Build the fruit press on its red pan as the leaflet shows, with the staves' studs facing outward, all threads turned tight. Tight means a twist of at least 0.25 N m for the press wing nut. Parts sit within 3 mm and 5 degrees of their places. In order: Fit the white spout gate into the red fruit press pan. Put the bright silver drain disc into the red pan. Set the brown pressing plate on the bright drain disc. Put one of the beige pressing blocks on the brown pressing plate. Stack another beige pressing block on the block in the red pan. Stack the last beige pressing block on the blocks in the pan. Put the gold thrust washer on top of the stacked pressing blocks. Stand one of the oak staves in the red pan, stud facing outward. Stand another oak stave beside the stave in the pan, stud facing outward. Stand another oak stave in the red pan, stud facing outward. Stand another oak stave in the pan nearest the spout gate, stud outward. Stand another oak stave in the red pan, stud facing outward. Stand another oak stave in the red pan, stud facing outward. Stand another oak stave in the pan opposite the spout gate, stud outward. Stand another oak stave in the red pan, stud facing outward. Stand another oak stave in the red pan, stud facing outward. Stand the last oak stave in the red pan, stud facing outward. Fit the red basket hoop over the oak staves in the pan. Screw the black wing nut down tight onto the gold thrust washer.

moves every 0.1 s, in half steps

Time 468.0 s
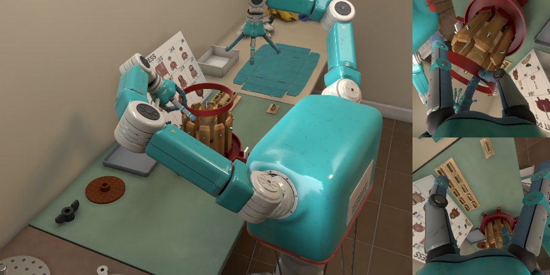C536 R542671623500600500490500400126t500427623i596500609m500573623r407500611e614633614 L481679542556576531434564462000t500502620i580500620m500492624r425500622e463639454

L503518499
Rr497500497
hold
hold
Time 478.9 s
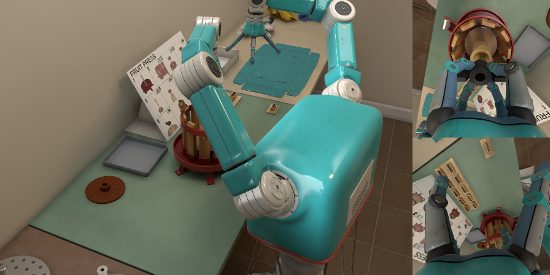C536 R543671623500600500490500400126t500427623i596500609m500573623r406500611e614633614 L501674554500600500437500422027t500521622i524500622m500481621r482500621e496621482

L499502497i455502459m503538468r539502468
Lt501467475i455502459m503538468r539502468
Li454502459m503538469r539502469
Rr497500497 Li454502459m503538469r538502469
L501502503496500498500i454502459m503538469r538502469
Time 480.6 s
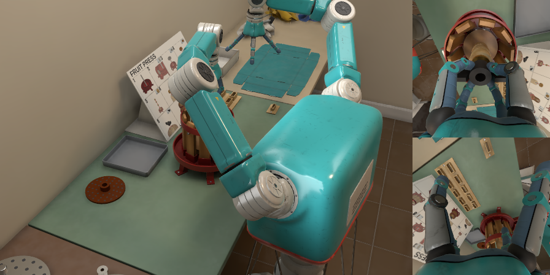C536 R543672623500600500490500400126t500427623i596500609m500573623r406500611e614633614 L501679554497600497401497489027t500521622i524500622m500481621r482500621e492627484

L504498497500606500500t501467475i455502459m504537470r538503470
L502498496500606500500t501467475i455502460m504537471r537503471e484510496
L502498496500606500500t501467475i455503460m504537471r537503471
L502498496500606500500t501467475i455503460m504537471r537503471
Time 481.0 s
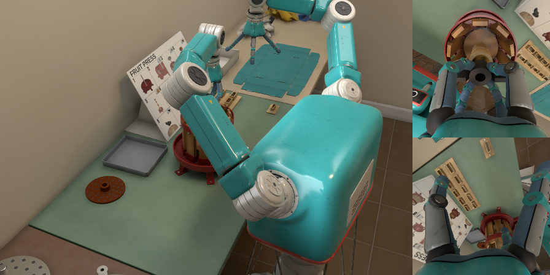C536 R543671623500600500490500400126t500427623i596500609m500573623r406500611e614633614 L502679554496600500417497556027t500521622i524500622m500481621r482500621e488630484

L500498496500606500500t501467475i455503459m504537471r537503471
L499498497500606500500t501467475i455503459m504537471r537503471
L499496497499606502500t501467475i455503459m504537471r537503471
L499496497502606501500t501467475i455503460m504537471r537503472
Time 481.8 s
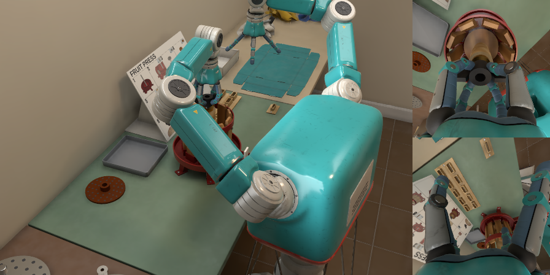C536 R543671623500600500490500400126t500427623i596500609m500573623r406500611e614633614 L501679553499600504567497575027t500521622i524500622m500481621r482500621e480639483

L497494501502606501500t501467475i455503459m505537471r537504472
L499494502502606501500t501467475i455503458m505537472r537504472
L498494504500606500500t501467475i455503459m505537472r537504472
L498494504500606500500t501467475i455503459m505537472r537504473
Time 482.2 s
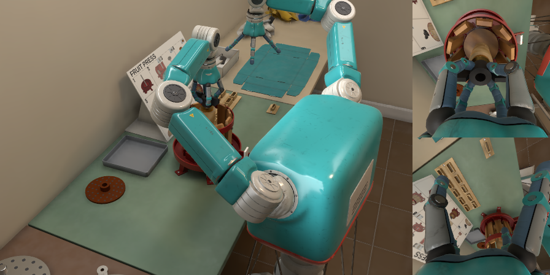C536 R542671623500600500490500400126t500427623i596500609m500573623r406500611e614633614 L501679553502600503599498514027t500521622i524500622m500481621r482500622e478642484

L500492504502608501500t501467475i454503457m505536472r537504473
L500492504502608501500t501467474i455503457m505536472r536504472
L501492503500602500500t501467474i455503457m505536472r536504472e508500507
L503492504500586500500t501467475i455503458m505536473r536504473e512488504
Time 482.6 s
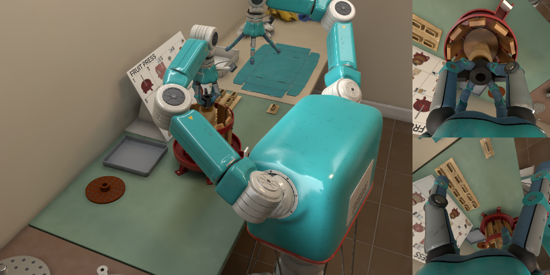C536 R542672623500600500490500400126t500427623i596500609m500573623r406500611e614633614 L500679553503600501573498431027t500521622i524500622m500481621r482500622e479645486

L503490504500568500500t501467475i455503459m505536473r536504473e510492503
L502490501501538498500t501467475i455503458m505536473r536504473
Lt501467475i455503457m505536473r536504473
Lt501467475i455503458m505536473r536505473
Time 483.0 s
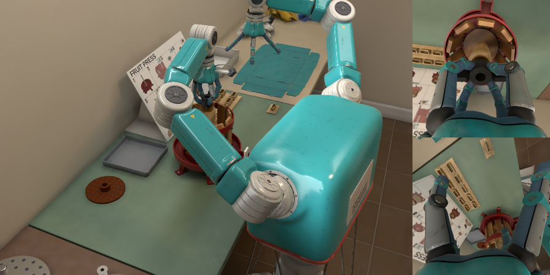C536 R542671623500600500490500400126t500427623i596500609m500573623r406500611e614633614 L500679553504600499547498412027t500522622i524500622m500481621r482500622e480645487

L503490499502500501500t501467475i455503458m506536473r536505473
Rr497500497 Lt501467475i455503458m506535473r536505474
Lt501467475i455503458m506535473r536505474
L503492499t501473483i461503471m502529482r529504482
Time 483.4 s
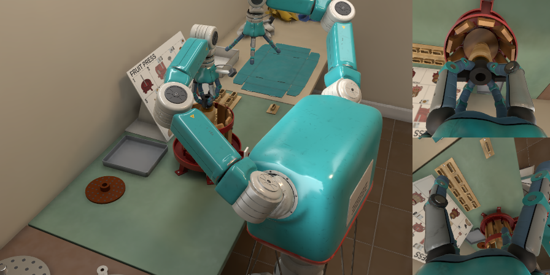C536 R542671623500600500490500400126t500427623i596500609m500573623r406500611e614633614 L500679553503600500547498412027t500522622i524500622m500481621r482500622e480644486

L505492498501500503500t500490495i484502493m502511495r511502495
L508492498502500505500t500501500i501500500m500499500r499500500
L509494496502500505500t500502500i502500500m500498500r499500500
Lt500503500i503500500m500498500r498500500
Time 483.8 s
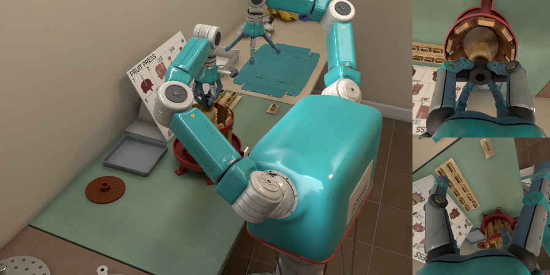C536 R542671623500600500490500400126t500427623i596500609m500573623r406500611e614633614 L500679553500600501548501412034t500524622i526500623m500477623r479500623e480643486

L510496494t500504500i503500500m500498499r498500499
L512498491t500512501i511500501m500487500r484500500
L518498487t500520501i519500500m500476499r472500499
L524498481t500526501i525500500m500466498r470500500
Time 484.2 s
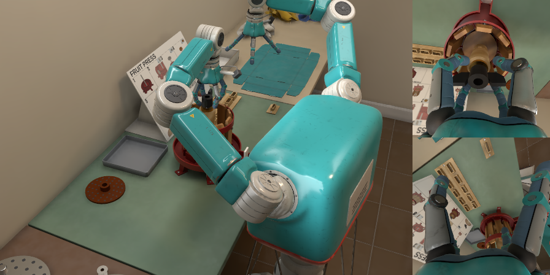C536 R542672623500600500490500400126t500427623i596500609m500573623r406500611e614633614 L503679551500600501548501412067t500540623i539500623m500460623r460500623e479643485

L526498478t500528500i528500500m500468498r472500500
L526498478t500528500i529500500m500473500r474500500
L527498483t500517500r480500500
L533498489t500510499i511500499
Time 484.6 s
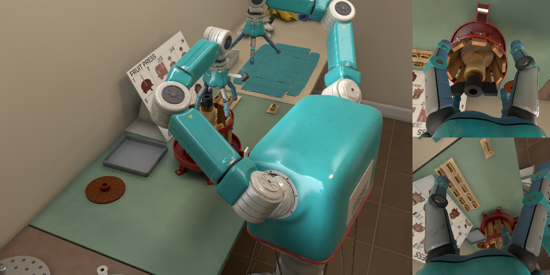C536 R542671623500600500490500400126t500427623i596500609m500573623r406500611e614633614 L508679547500600501548501412126t500569624i569500624m500429623r432500624e478642484

L543498487
L550498479
L545498459
L533498438m500502502
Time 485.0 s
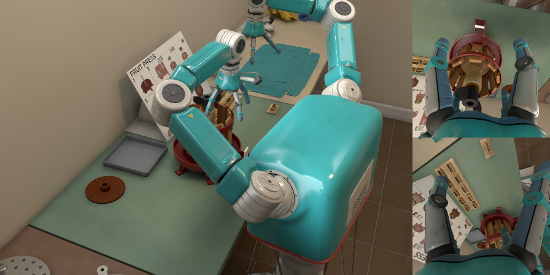C536 R543672623500600500490500400126t500427623i596500609m500573623r406500611e614633614 L518679540499600501548501412126t500573623i573500623m500425622r427500623e478641483

L504498429m500503502
L474500434m500504502
L449500452m500505502e461504447
L434498475
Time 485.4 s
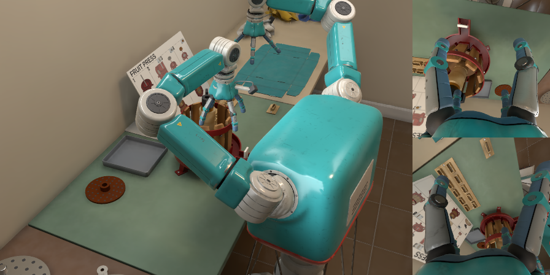C536 R542671623500600500490500400126t500427623i596500609m500573623r406500611e614633614 L511679528500600501547501412126t500573623i573500623m500428624r427500623e470641473

L432498508
L441500537
L464500558
L491498568m500497499
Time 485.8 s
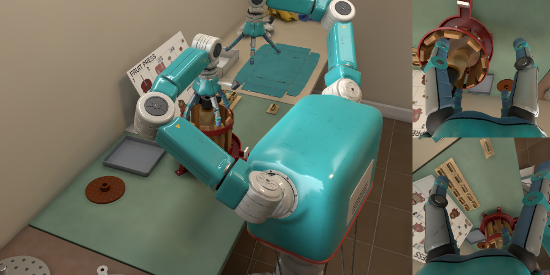C536 R542671623500600500490500400126t500427623i596500609m500573623r406500611e614633614 L500680535500600501548500412126t500573623i573500623m500432625r427500623e469644473

L521498566m500496498
L548498554m500495498
L567498527m500495497
L573498499m500496498
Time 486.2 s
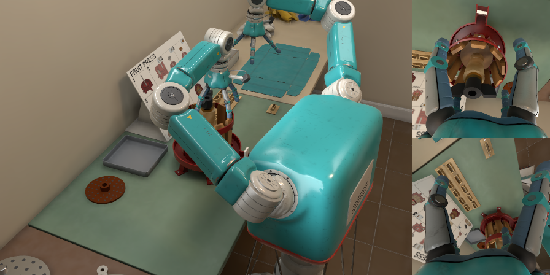C536 R542672623500600500490500400126t500427623i596500609m500573623r406500610e614633614 L509680547500600500548500412126t500573623i573500623m500428623r427500623e477643484

L564498466
Rr497500497 L547498443
L517498432e472490460
L488500430m500502501
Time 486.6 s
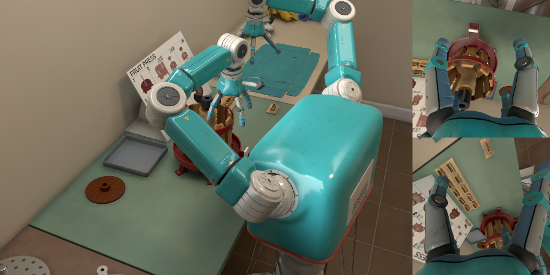C536 R543672623500600500490500400126t500427623i596500609m500573623r406500610e614633614 L518680534499600501548501412126t500573623i573500623m500424621r427500623e475641480

L461500442m500503502
L440500463m500504502
L432498495m500505502
L435498524
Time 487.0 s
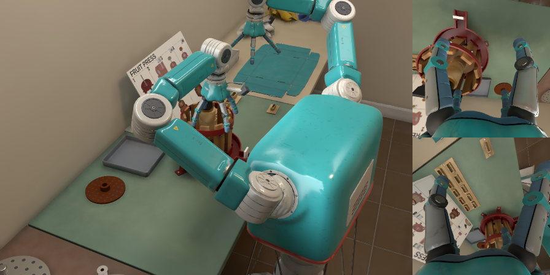C536 R542671623500600500490500400126t500427623i596500609m500573623r406500610e614633614 L505680530500600501547501412126t500573623i573500623m500429624r427500623e467643470

L453500549m500501501
L476500565m500499500
L508498568m500497499
L536498560
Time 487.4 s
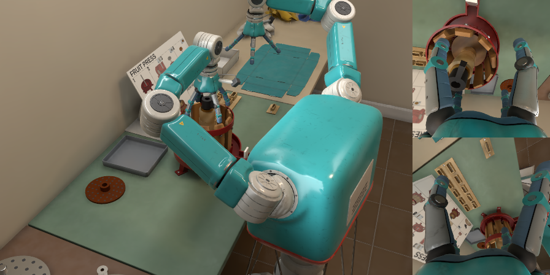C536 R542671623500600500490500400126t500427623i596500609m500573623r406500610e614633614 L502681543500600500548500412126t500573623i573500623m500431625r427500623e472645478

L560498537m500495498
L573498512
L568498480m500497499
L554498454e496486486
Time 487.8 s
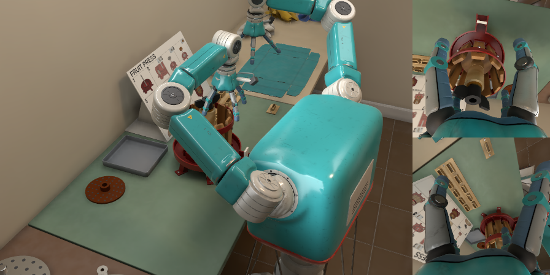C536 R543672623500600500490500400126t500427623i596500609m500573623r406500610e614633614 L515681545500600501548501412126t500573623i573500623m500425622r427500623e478644484

L530498446
L509498450m500502501
L496498461m500504502
L493498471m500508503
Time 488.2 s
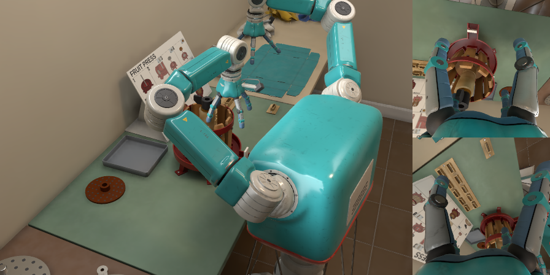C536 R543672623500600500490500400126t500427623i596500609m500573623r406500610e614633614 L518681536500600501547501412126t500573623i573500623m500418619r427500623e474642479

L493498480m500512505
Lm500516507
Lm500519509
Lm500522510
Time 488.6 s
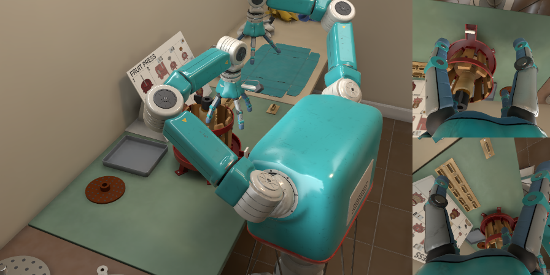C536 R543672623500600500490500400126t500427623i596500609m500573623r406500610e614633614 L518681534500600501545501411126t500573623i573500623m500416617r427500623e474642479

L496496491m500524510
L498496504m500526510
Rr497500497 L500494516m500527510
L503482515m500525509
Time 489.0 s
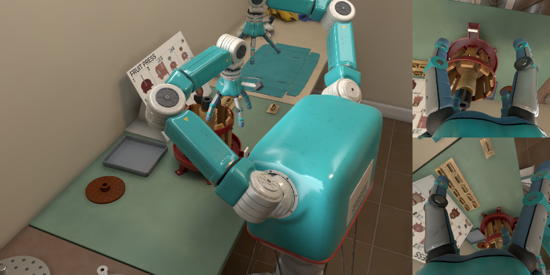C536 R542671623500600500490500400126t500427623i596500609m500573623r406500610e614633614 L518681537500600501546501411126t500573623i573500623m500427623r427500623e475642480

L502468508m500520506
L501456503m500513504
L497452496m500508502e515464490
L490456485500496500500m500503501e509456475
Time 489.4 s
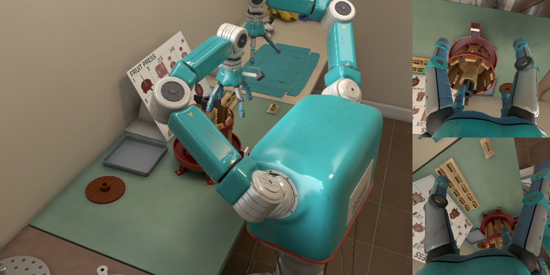C536 R542671623500600500490500400126t500427623i596500609m500573623r406500610e614633614 L518673538500600501547501412117t500573623i573500623m500442628r427500623e478637480

L481462472500494500500m500491497e495468463
L460476444500484500500m500486496
L439490419500472500500m500486496
L429498405500466500500m500491497
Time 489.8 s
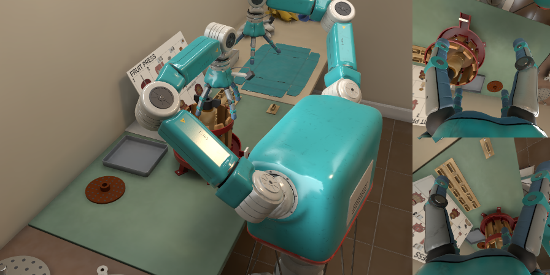C536 R542671623500600500490500400126t500427623i596500609m500573623r406500610e614633614 L507668524500600501560501420126t500573623i573500623m500430625r427500623e472633467

L429500400500464500500
L431500401500462500500e463504384
L428502402500462500500
L429502400500462500500
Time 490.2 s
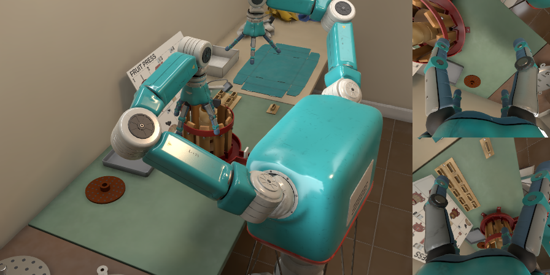C536 R543671623500600500490500400126t500427623i596500609m500573623r406500610e614633614 L491669502500600502580501441126t500573623i573500623m500427623r427500623e462635442

L429504400497462501500
L428504402497462501500e503518386
L430502403500464500500e514518387
L436502408500470500500e519520399
